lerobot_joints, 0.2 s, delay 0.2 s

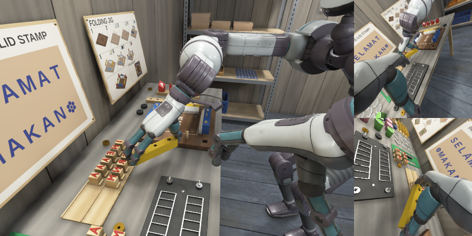R joints 128 7 -92 78 56 -69 42, 876 200 88, 15 -21 -97, 86 52 2, 119, tips 21 -27 145, 31 140 147, 5 139 151. L joints 145 76 -97 89 121 -76 -47, 711 488 212, 0 0 -100, -50 87 0, 119, tips 21 35 140, 30 -151 139, 6 -151 141. Torso joints 291. Camera 893 695 479, -14 -86 -50, -99 15 1
{"right_j1.pos": 127.8, "right_j2.pos": 7.3, "right_j3.pos": -92.1, "right_j4.pos": 78.1, "right_j5.pos": 56.5, "right_j6.pos": -68.7, "right_j7.pos": 42.4, "right_grip.pos": 100, "right_thumb_x.pos": 21.2, "right_thumb_y.pos": -27.0, "right_thumb_z.pos": 144.5, "right_index_x.pos": 30.9, "right_index_y.pos": 139.9, "right_index_z.pos": 147.3, "right_middle_x.pos": 5.4, "right_middle_y.pos": 138.5, "right_middle_z.pos": 151.2, "left_j1.pos": 144.9, "left_j2.pos": 75.5, "left_j3.pos": -97.4, "left_j4.pos": 88.9, "left_j5.pos": 121.4, "left_j6.pos": -75.8, "left_j7.pos": -47.1, "left_grip.pos": 100, "left_thumb_x.pos": 21.3, "left_thumb_y.pos": 35.1, "left_thumb_z.pos": 139.5, "left_index_x.pos": 29.9, "left_index_y.pos": -150.5, "left_index_z.pos": 139.4, "left_middle_x.pos": 6.2, "left_middle_y.pos": -151.0, "left_middle_z.pos": 140.8, "t1.pos": 291.2}

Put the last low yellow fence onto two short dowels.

{"right_j1.pos": 130.1, "right_j2.pos": 10.0, "right_j3.pos": -93.3, "right_j4.pos": 85.5, "right_j5.pos": 55.0, "right_j6.pos": -92.0, "right_j7.pos": 71.6, "right_grip.pos": 100, "right_thumb_x.pos": 18.2, "right_thumb_y.pos": -22.0, "right_thumb_z.pos": 145.5, "right_index_x.pos": 28.7, "right_index_y.pos": 127.8, "right_index_z.pos": 151.4, "right_middle_x.pos": 7.5, "right_middle_y.pos": 124.7, "right_middle_z.pos": 153.2, "left_j1.pos": 145.0, "left_j2.pos": 75.5, "left_j3.pos": -97.4, "left_j4.pos": 88.9, "left_j5.pos": 121.4, "left_j6.pos": -75.9, "left_j7.pos": -47.0, "left_grip.pos": 100, "left_thumb_x.pos": 21.3, "left_thumb_y.pos": 35.0, "left_thumb_z.pos": 139.5, "left_index_x.pos": 29.8, "left_index_y.pos": -150.5, "left_index_z.pos": 139.4, "left_middle_x.pos": 6.2, "left_middle_y.pos": -151.0, "left_middle_z.pos": 140.8, "t1.pos": 290.4}
